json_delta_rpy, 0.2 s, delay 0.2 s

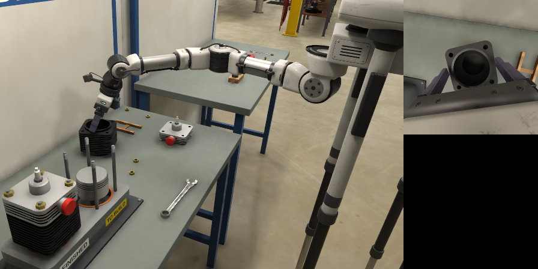R 950 198 123, 35 14 -93, 38 -93 1, 107. Base. Camera 241 1098 695, 28 -83 -48, -93 -36 8

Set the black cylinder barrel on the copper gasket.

{"arm": {"position": {"x": 0.4, "y": -0.2, "z": -0.3}}}
